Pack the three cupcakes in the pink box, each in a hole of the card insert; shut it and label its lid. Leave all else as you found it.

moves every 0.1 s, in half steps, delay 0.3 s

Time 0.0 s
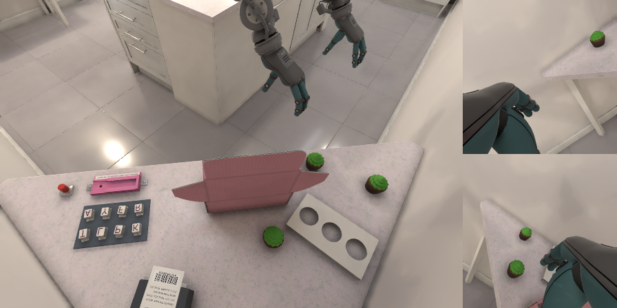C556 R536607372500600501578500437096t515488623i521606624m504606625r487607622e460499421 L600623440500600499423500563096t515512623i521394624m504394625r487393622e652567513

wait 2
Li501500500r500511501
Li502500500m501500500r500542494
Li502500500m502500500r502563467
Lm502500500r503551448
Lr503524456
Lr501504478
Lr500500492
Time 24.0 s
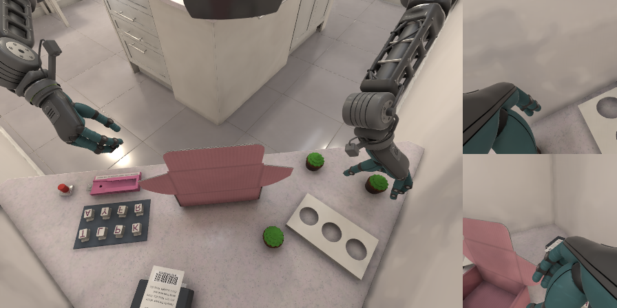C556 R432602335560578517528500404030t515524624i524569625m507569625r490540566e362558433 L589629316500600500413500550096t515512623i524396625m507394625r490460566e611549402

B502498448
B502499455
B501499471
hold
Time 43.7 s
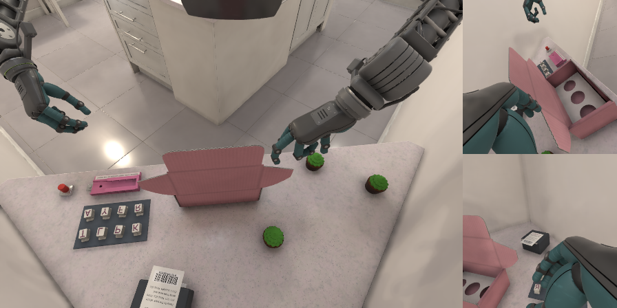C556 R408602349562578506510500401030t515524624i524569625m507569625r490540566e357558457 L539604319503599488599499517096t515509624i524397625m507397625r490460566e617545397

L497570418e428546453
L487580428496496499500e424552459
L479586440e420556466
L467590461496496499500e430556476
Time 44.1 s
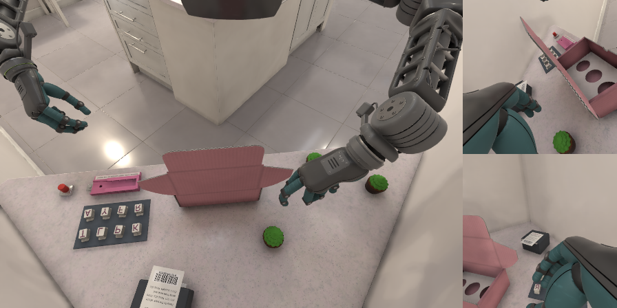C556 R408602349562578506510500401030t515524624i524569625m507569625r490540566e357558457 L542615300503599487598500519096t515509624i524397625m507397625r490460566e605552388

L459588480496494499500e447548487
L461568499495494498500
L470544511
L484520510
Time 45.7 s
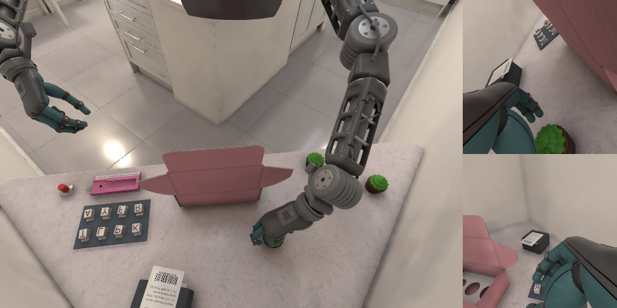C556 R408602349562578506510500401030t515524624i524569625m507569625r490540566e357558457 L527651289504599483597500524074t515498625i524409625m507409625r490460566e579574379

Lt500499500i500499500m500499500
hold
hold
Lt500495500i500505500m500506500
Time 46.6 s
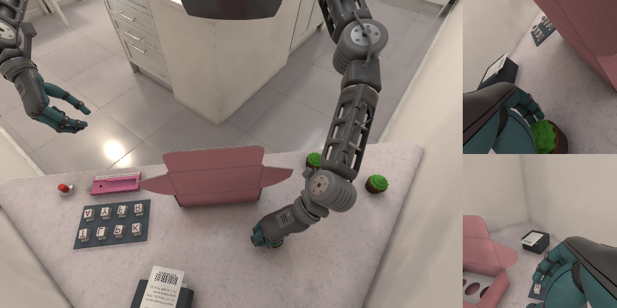C556 R408602349562578506510500401030t515524624i524569625m507569625r490540566e357558457 L527656289504598483597500524056t515489625i524417626m506418625r490460566e576578380

Lt500496499i500498499r500499498
L500498500t500492499i500498499m500503500r500500497
L500496500r500500497
L500490500i499502500r500500497
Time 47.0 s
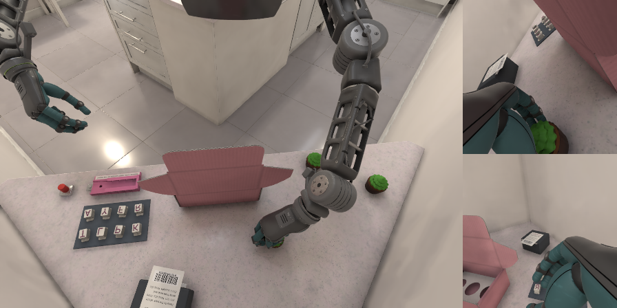C556 R408602349562578506510500401030t515524624i524569625m507569625r490540566e357558457 L527656289504598483597500524053t515490625i524423625m506421625r490460566e576578380

L500482500t500496500m500504499r500499498
L501462504e525468498
L504440511500498500500i500502500
L514428529500492500500
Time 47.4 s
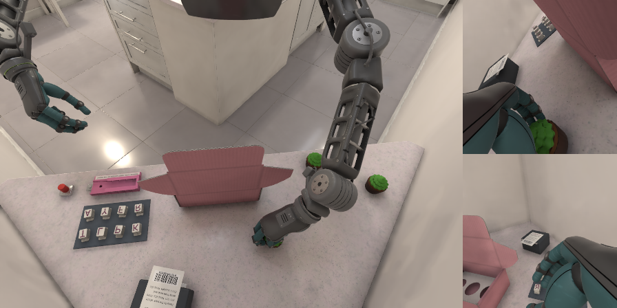C556 R408602349562578506510500401030t515524624i524569625m507569625r490540566e357558457 L527654290504598483597500524050t515487624i524421625m506421625r490459562e577577380

L522430552503488501500
L539434563503486501500e599428535
L552436562503486501500e593430542
L567440559503486501500e589440554
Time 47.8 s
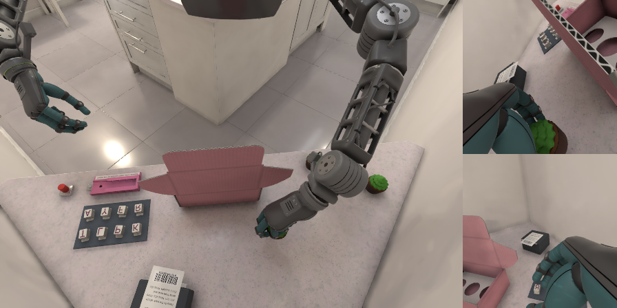C556 R408602348562578506510500401030t515524624i524569625m507569625r490540566e357558457 L530640296505598483596500529050t515487624i523422625m506422625r490459561e593564382

L575446556503488501500e583448560
L576452560503488501500
L571452562503486501500
L547456573503486501500
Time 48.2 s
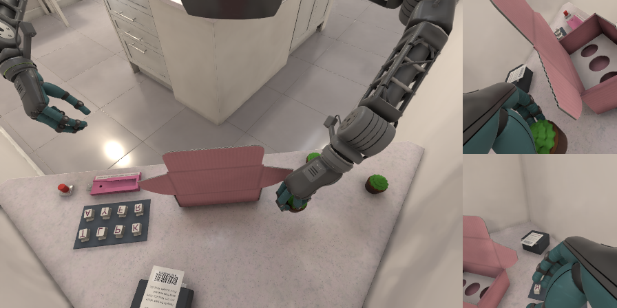C556 R408602348562578506510499401030t515524624i524569625m507569625r490540566e357558457 L541628307506599484593501538049t515486624i523422625m506422625r490459561e608553389

L516456583503484501500
L472466584504484501500
L437478575504484501500e507484514
L413490560503486501500
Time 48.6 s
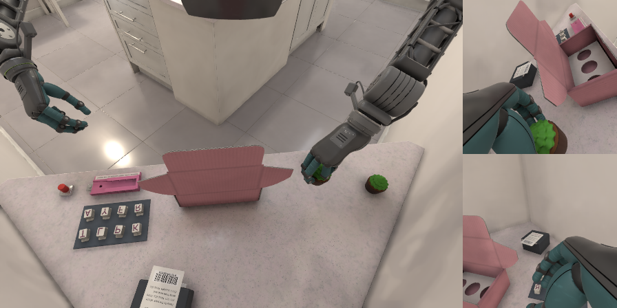C556 R408602349562578506510500401030t515524624i524569625m507569625r490540566e357558457 L554617324506599486587501549049t515486624i523422625m506423625r490459561e626544408

L403498549503486501500
L399508538503484501500
L397520528503482501500
L402538511503478501500e429504430
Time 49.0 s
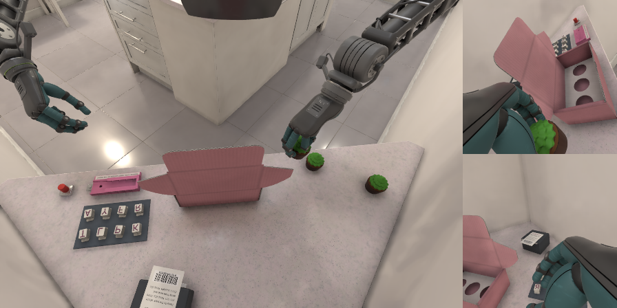C556 R408602349562578506510500401030t515524624i524569625m507569625r490540566e357558457 L540615337507599488582501557049t515486624i523422625m506423625r490459561e627542409

L407550494501476502500e420516429
L424564478501476502500e420532435
L443574465503474501500
L463566462501478502500
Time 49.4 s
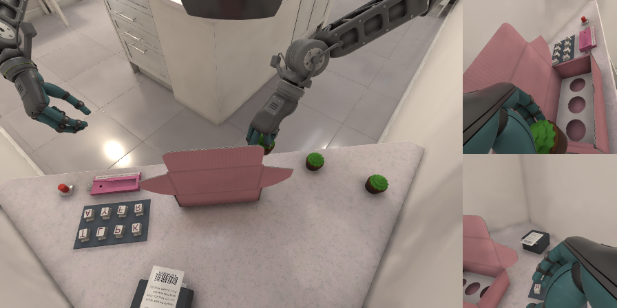C556 R408602349562578506511500401030t515524624i524569625m507569625r490540566e357558457 L519620341508599491574500568049t515486624i523422625m506423625r490459561e614540396

L479550469501484502500
L491528482
hold
hold
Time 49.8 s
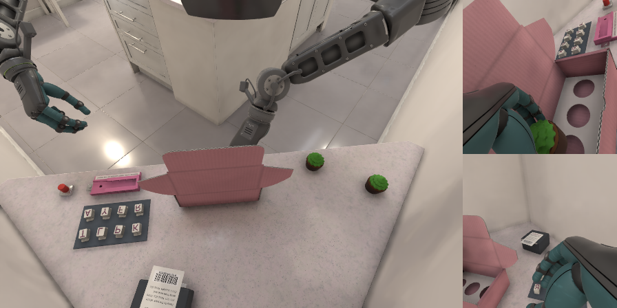C556 R408602348562578506511500401030t515524624i524569625m507569625r490540566e357558457 L508634335509599494561500579048t515486624i523422625m506423625r490459561e599549384

hold
L502518499
L500540500498498501500
L501556502e491530493
L501558502501500502500
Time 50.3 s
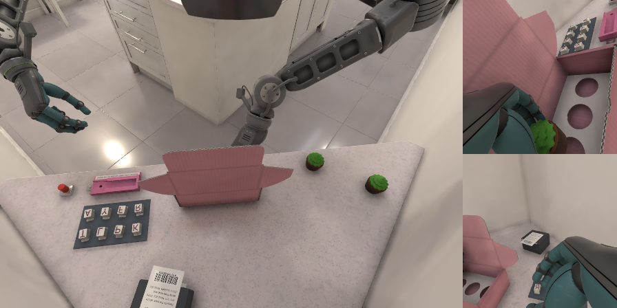C556 R408602349562578506510500401030t515524624i524569625m507569625r490540566e357558457 L507637333508599494560500580048t515486624i523422625m506423625r490459561e597551383

L502550499
L500538500
L500528500
L500524500
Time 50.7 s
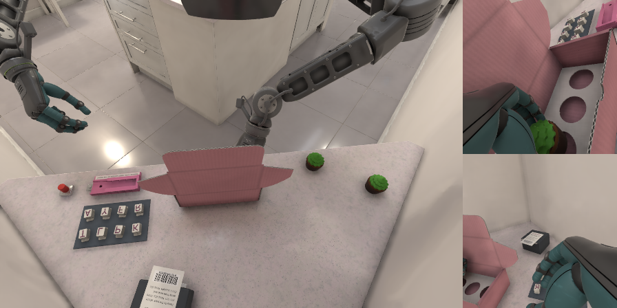C556 R408602349562578506510500401030t515524624i524569625m507569625r490540566e357558457 L507647333508600494559500581048t515486624i523422625m506423625r490459561e595557382

L500516500t500496500m500504500
hold
hold
hold
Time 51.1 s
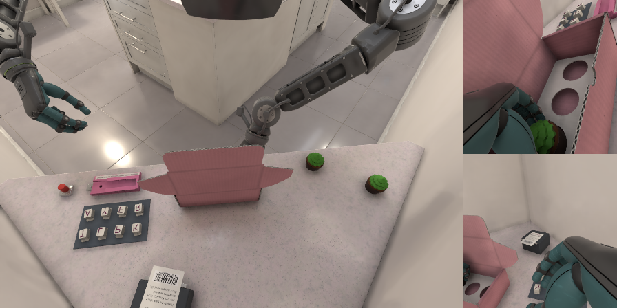C556 R408602349562578506510500401030t515524624i524569625m507569625r490540566e357558457 L507654333507600494559500580048t515486624i523422625m506423625r490459561e594562382

Lt500498500m500501500
Lt500501500i500499500m500499500
Lt500502500i500498500m500498500
Lt500504500i500495500m500496500
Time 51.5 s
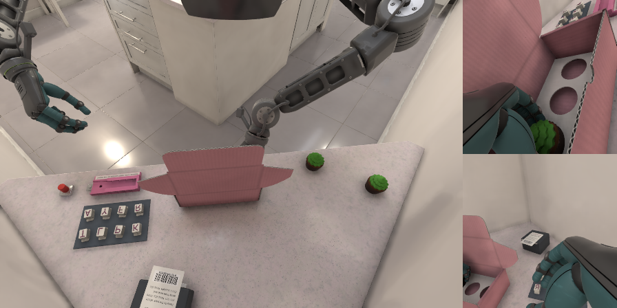C556 R408602349562578506510500401030t515524624i524569625m507569625r490540566e357558457 L507655333507600494559500580048t516486624i523423625m506424625r490459561e594563382

Lt500509500i500491500m500489500r500500501
Lt500507500i500492500r500501503
Lr500501504
Li500498500
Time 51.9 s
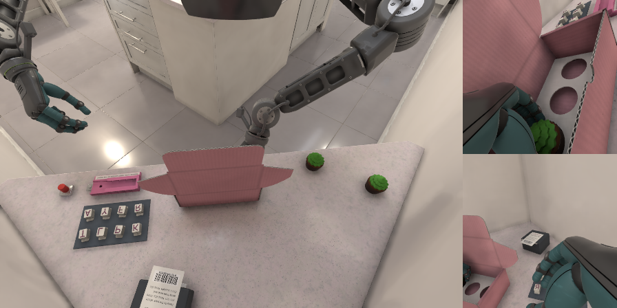C556 R408602349562578506510500401030t515524624i524569625m507569625r490540566e357558457 L507655333507600494559500581054t515489625i523419625m506420625r490459561e594563382

L500490500r500500502
L500472500
L500448500r500500501e509462501
L499428504e515450505
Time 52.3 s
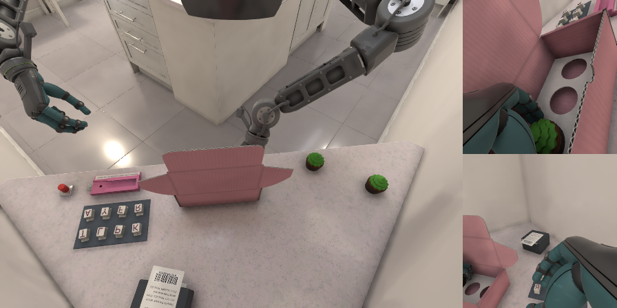C556 R408602349562578506510500401030t515524624i524569625m507569625r490540566e357558457 L507655333508600494559500581068t515495625i524412625m506411625r490460565e594563382

L515420512500496500500e528448513
L541424521500490500500
L573450532501482502500
L595476536501478504500
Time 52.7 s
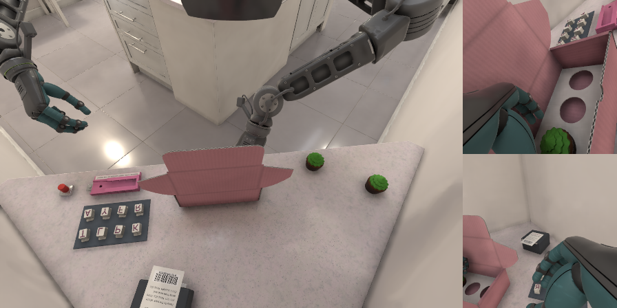C556 R408602349562578506511500401030t515524624i524569625m507569625r490540566e357559457 L507642334507600494559501581068t515495625i524412625m506411625r490460566e596556382

L607496532501474504500e586504565
L611504527501472504500e582504571
L614506517501472504500e575504573
L613506507501474504500
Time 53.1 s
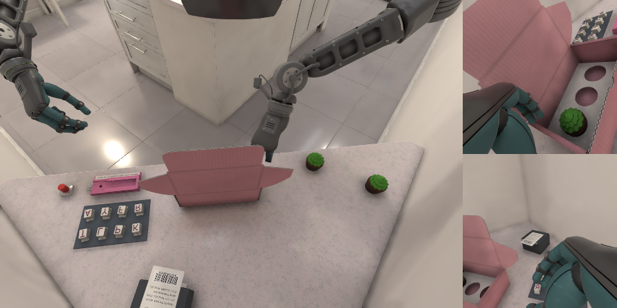C556 R408602349562578506510500401030t515524624i524569625m507569625r490540566e357558457 L524633341506600495547502588068t515495625i524412625m506411625r490460566e610551391

L612512499503474503500
L614510494501474504500
L615508489501472504500
L614506486501472504500
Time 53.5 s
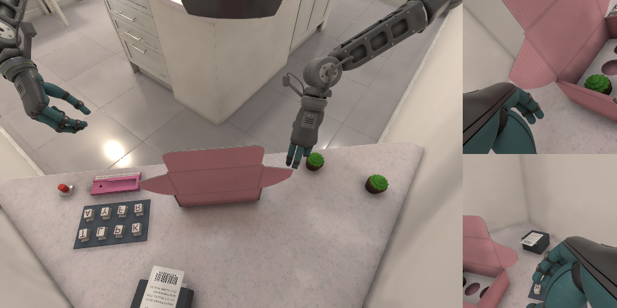C556 R408602348562578506510500401030t515524624i524569625m507569625r490540566e357558457 L548634343504600496529502596068t515495625i524412625m506411625r490460566e627552407

L613506484501472504500
L613508484501472502500
L614510486501474502500
L614512486501474504500
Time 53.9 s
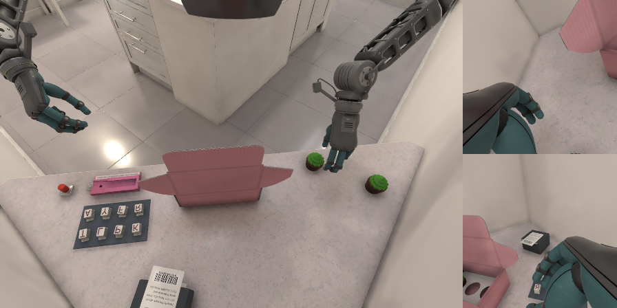C556 R408602349562578506510500401030t515524624i524569625m507569625r490540566e357558457 L576636340500600498506502600068t515495625i524412625m506411625r490460566e638555426

L612516488501472504500
L610520487499472504500
L594520490499476503500
L569514493501482502500
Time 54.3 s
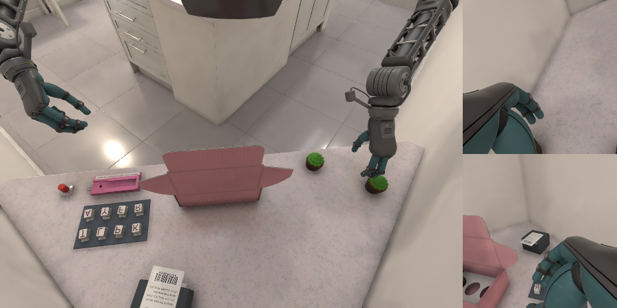C556 R408602349562578506510500401030t515524624i524569625m507569625r490540566e357558457 L597639338498600499488501599068t515495625i524412625m506411625r490460566e640557433

L542508494500490500500
L518504496
hold
hold
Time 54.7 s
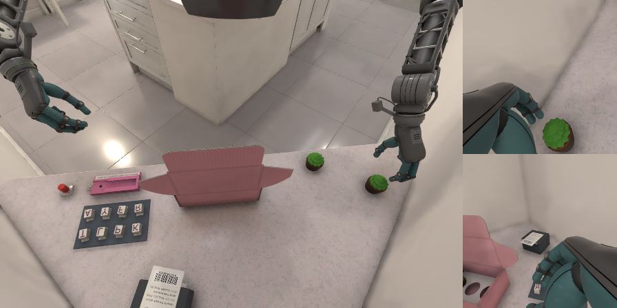C556 R408602349562578506510500401030t515524624i524569625m507569625r490540566e357558457 L615642336496600499473500596068t515495625i524412625m506411625r490460566e641558438

hold
L490510484t500502500i500498500m500498500
L483522470
L482538466502500499500i500498500
L487550475
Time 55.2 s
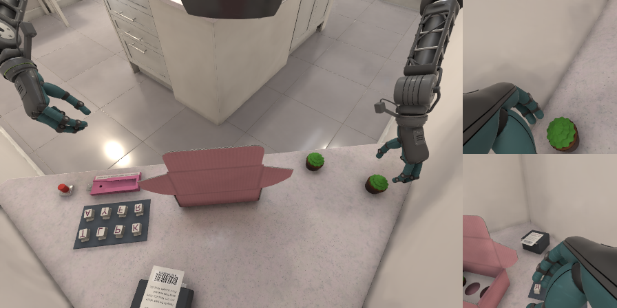C556 R408602349562578506510500401030t515524624i524569625m507569625r490540566e357558457 L616643335497600498472501596068t515495625i524412625m506411625r490460566e641558438

L491552486e486504460
L497544497
L500522500
L501508502
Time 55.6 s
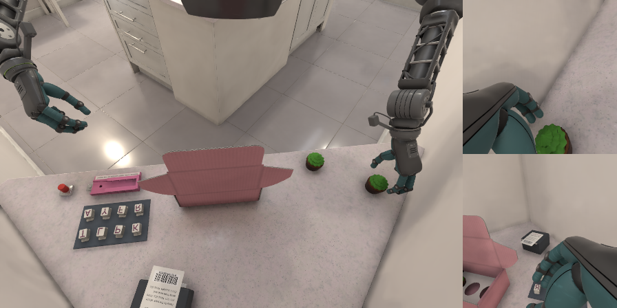C556 R408602348562578506510500401030t515524624i524569625m507569625r490540566e357558457 L613650329497600499472500596072t515497625i524410625m506410625r490460566e638559428

hold
hold
Lt500495500i500507500m500506500
Lt500488500i500513500m500512500
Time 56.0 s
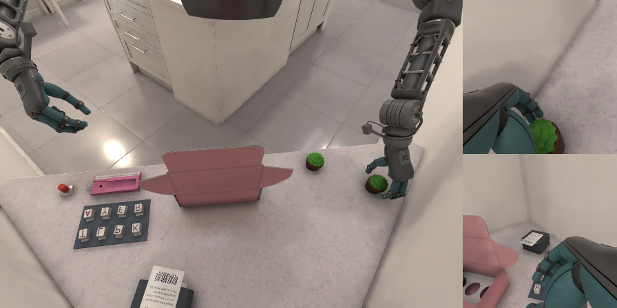C556 R408602349562578506511500401030t515524624i524569625m507569625r490540566e357558457 L612656329497600499472500596072t515497625i524410625m506410625r490460566e637560425

Li500513500m500512500
Lt500489500i500512500m500512500
Lt500501500i500501500m500502500
Lt500497500r500500498
Lm500499499r500500497
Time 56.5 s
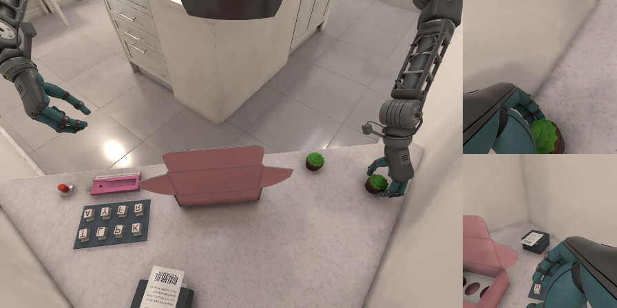C556 R408602349562578506510500401030t515524624i524569625m507569625r490540566e357558457 L612656329497600499472500596053t515488625i524420625m506420626r490460566e637560425

L500498500t500494499i500502499m500501499
L499496498i500503500r500500497
L499490498m500503500r500499498
L497482499t500496500r500499498
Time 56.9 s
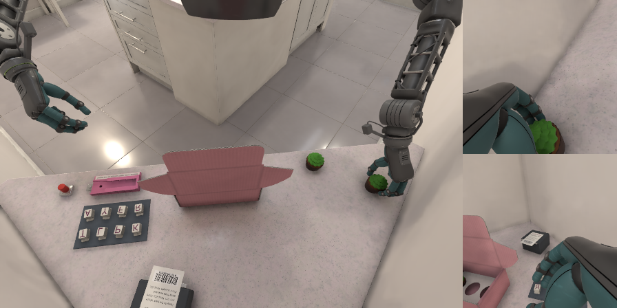C556 R408602349562578506510500401030t515524624i524569625m507569625r490540566e357558457 L612656329497600499472500596052t515488625i524421625m507421625r490460564e637560425

L491462499i499503500
L478446499
L446448498500498500500
L414458496500494500500
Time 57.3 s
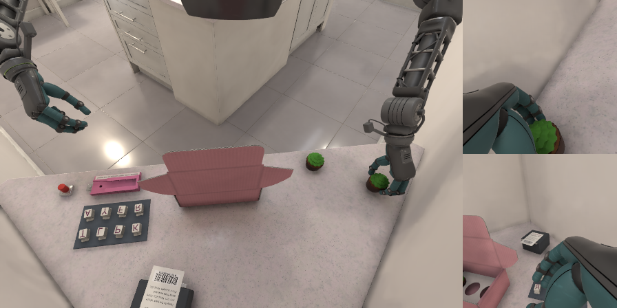C556 R408602349562578506510500401030t515524624i524569625m507569625r490540566e357558457 L612653329497600499472500596050t515487624i524422626m507421626r490459561e637560425

L395464497500494500500e483488457
L394468501500494500500e477486453
L396468507500494500500e475488452
L396470513500492500500e472492450
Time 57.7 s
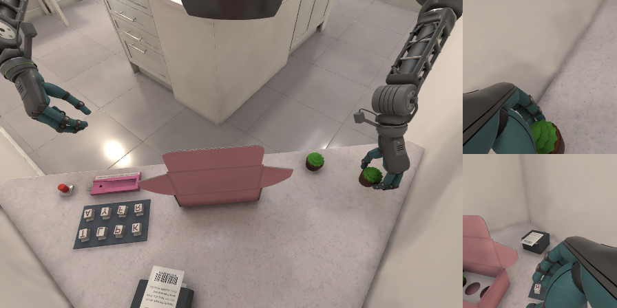C556 R408602349562578506510500401030t515524624i524569625m507569625r490540566e357558457 L598643328497600499470500595050t515487624i523422626m507422626r490459561e637558425

L397472521502492499500t501495500i500503500m500503500e469494449
L397474526502494499500e468492450
L398476529501494502500e463490449
L397478532500494500500e455492444
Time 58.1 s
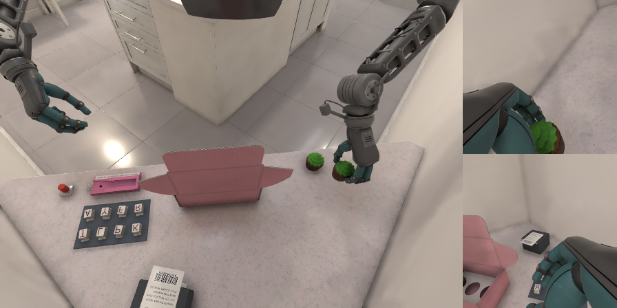C556 R408602349562578506510500401030t515524624i524569625m507569625r490540566e357558457 L576636331497600499465500594049t515487624i523423626m507422626r490459561e632555415

L397478532500494500500e445494439
L395478528500494500500e438492437
L395482522500494500500e429494436
L395486516500494500500e416500436
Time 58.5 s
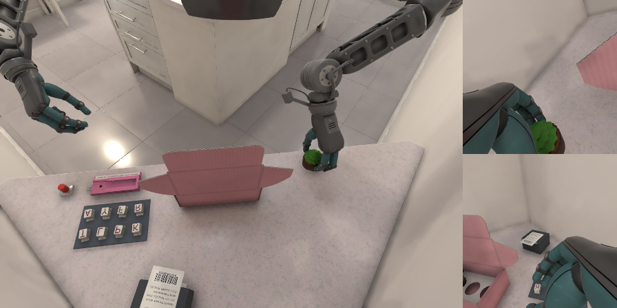C556 R408602349562578506511500401030t515524624i524569625m507569625r490540566e357558457 L551630338497600499460500592048t516486625i523423626m507423626r490459561e621553400

L393486508500494500500e411504440
L392488502500494500500e404502445
L392492493500494500500e395504450
L392498487501492502500e392512457
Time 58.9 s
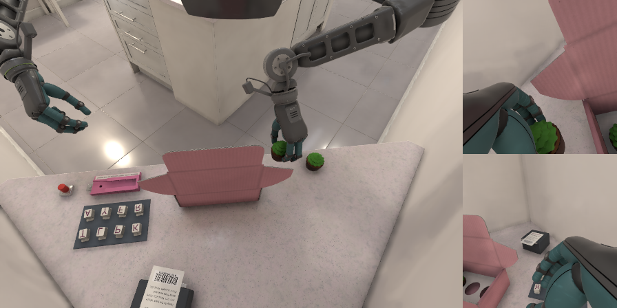C556 R408603349562578506511500401030t515524624i524569625m507569625r490540566e357558457 L531627342497600498456500590048t516486625i523423626m507423626r490459561e609553390

L392508483501492502500e393520466
L393510478500492500500e391518474
Re500502500 L397518477500492500500e388522482
L398524474498492501500t499496499m500502499e385526492
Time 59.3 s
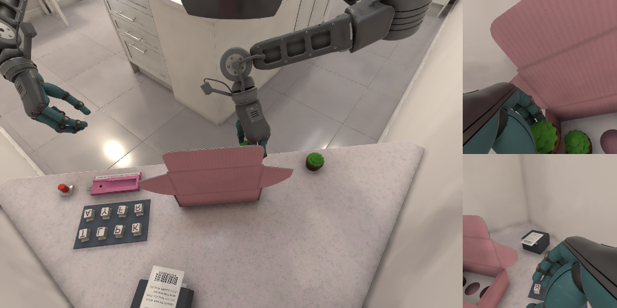C556 R408602348562578506511500401030t515524624i524569625m507569625r490540566e357558457 L508626340497600499451500587048t516486625i523423626m507423626r490459561e587554379

L402532473498492501500
L408534473498492501500
L429528478498492501500e416550515
L452522483e448548516
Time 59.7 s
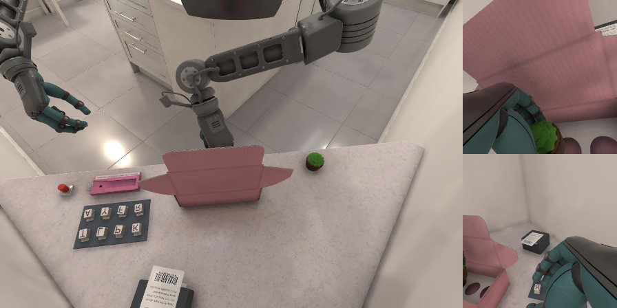C556 R408602348562578506511500401030t515524624i524569625m507569625r490540566e357558457 L486631335497600499446500584047t516486624i523423626m507423626r490459561e563559375

L478514491500498500500e472530510
hold
hold
hold
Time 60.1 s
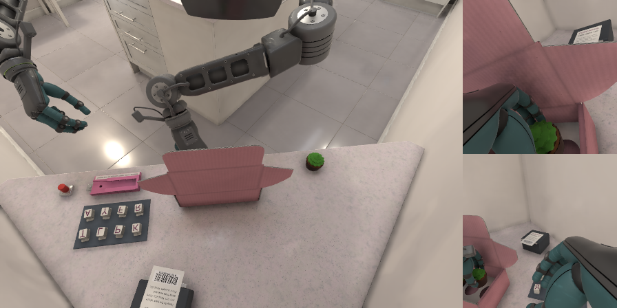C556 R408602349562578506511500401030t515524624i524569625m507569625r490540566e357558457 L472636331497600499442500581047t515486624i523424626m507423625r490459561e545568378

hold
L499518498499500503500e503522503
L499538498497500503500e505544509
L500556500497500503500e503560514
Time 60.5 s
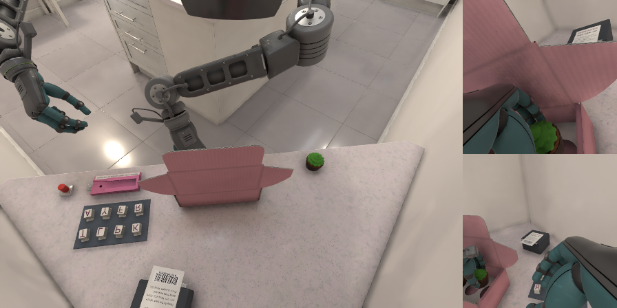C556 R408602349562578506510500401030t515524624i524569625m507569625r490540566e357558457 L472637331497600499441500581047t515486624i523424626m507423625r490459561e543569379

L498558501497500503500e500562519
L498550501e496554518
L500538500e496534514
L499530498498500501500e497524510
